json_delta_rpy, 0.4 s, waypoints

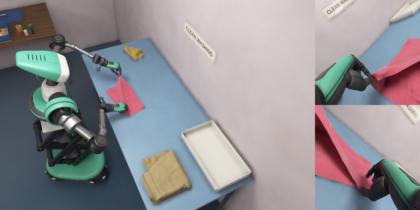R 481 -123 824, 38 0 -93, 93 0 38, 17, tips 14 24 124, 15 70 125, 6 43 74, -10 40 66, -22 39 59. L 551 172 934, 32 -14 -94, -85 39 -35, 0, tips 16 -39 124, 17 -53 125, 6 -45 63, -10 -43 56, -22 -41 51. Base. Camera 190 -1274 2320, 28 57 -77, 91 -42 2

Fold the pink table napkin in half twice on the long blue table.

{"right": {"position": {"x": 0.1, "y": -0.5, "z": -1.3}, "rotation": {"roll": 0.1, "pitch": -0.9, "yaw": -0.1}, "grip": 0.21, "thumb": {"thumb_x": -0.1, "thumb_y": -2.5, "thumb_z": 0.2}, "index": {"index_x": -0.1, "index_y": 0.1, "index_z": 0.0}, "middle": {"middle_x": -0.1, "middle_y": -0.4, "middle_z": 0.3}, "ring": {"ring_x": 0.0, "ring_y": -0.1, "ring_z": 0.0}, "little": {"little_x": 0.2, "little_y": 0.1, "little_z": 0.0}}, "left": {"position": {"x": 0.7, "y": 1.5, "z": 0.4}, "thumb": {"thumb_x": 3.5, "thumb_y": -31.4, "thumb_z": -16.1}, "index": {"index_x": 6.9, "index_y": 29.7, "index_z": -18.0}, "middle": {"middle_x": 0.0, "middle_y": 0.0, "middle_z": -0.2}, "ring": {"ring_x": -0.1, "ring_y": -0.3, "ring_z": -0.1}, "little": {"little_x": 0.4, "little_y": 0.0, "little_z": 0.0}}, "base": {"forward": -0.2, "left": 0.0, "turn_left": 0.0}}
